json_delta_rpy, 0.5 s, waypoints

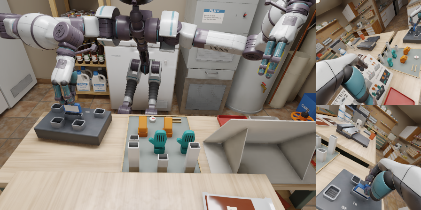R 714 -155 163, 6 0 -100, 100 1 6, 2, tips 21 46 152, 33 68 154, 8 68 154. L 621 574 354, 1 0 -100, -91 42 0, 119, tips 22 14 152, 30 -130 154, 6 -130 154. Base. Camera 1287 248 608, -80 -7 -59, -12 99 5

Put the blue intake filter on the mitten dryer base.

{"right": {"position": {"x": 2.2, "y": 0.1, "z": -5.9}, "rotation": {"roll": 0.0, "pitch": -0.5, "yaw": -0.5}, "grip": 0.00, "thumb": {"thumb_x": 4.1, "thumb_y": 30.6, "thumb_z": -13.3}, "index": {"index_x": -3.2, "index_y": -15.9, "index_z": -6.8}, "middle": {"middle_x": -0.7, "middle_y": -14.6, "middle_z": -7.7}}, "left": {"position": {"x": -0.1, "y": -0.3, "z": 0.2}}, "base": {"forward": 0.0, "left": -0.1, "turn_left": 0.0}}
